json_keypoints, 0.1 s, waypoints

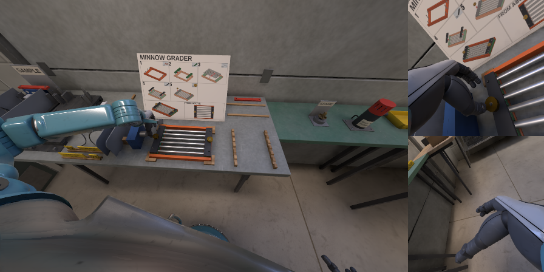R 212 -398 783, 84 22 -49, 0 -91 -42, 96, tips 15 -12 123, 21 106 124, 4 106 125. L 443 375 897, 0 0 -100, -87 -50 0, 46, tips 10 -16 124, 24 -76 126, 7 -76 126. Base. Head 18 52. Camera 134 24 1369, 58 19 -79, 32 -95 0
{"right": {"points": [110.5, -425.1, 841.3, 212.0, -345.8, 807.1, 211.5, -451.0, 758.3], "thumb": [15.0, -12.0, 123.1], "index": [21.2, 105.6, 124.3], "middle": [4.0, 106.3, 125.3]}, "left": {"points": [443.9, 374.5, 1016.9, 415.0, 358.7, 897.0, 471.7, 391.4, 896.9], "thumb": [9.5, -15.8, 123.6], "index": [23.7, -76.3, 125.9], "middle": [6.7, -76.3, 125.7]}, "base": [0.0, 0.0, 0.000], "head": [0.323, 0.909]}

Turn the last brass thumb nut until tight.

{"right": {"points": [111.0, -425.3, 841.4, 212.6, -346.0, 807.3, 212.0, -451.3, 758.4]}, "left": {"points": [453.1, 362.2, 1017.2, 427.2, 347.8, 897.1, 479.4, 377.9, 897.3], "thumb": [17.1, -21.4, 124.6], "index": [23.7, -76.4, 125.9], "middle": [6.6, -76.4, 125.7]}, "base": [-0.3, -0.5, 0.000], "head": [0.321, 0.909]}
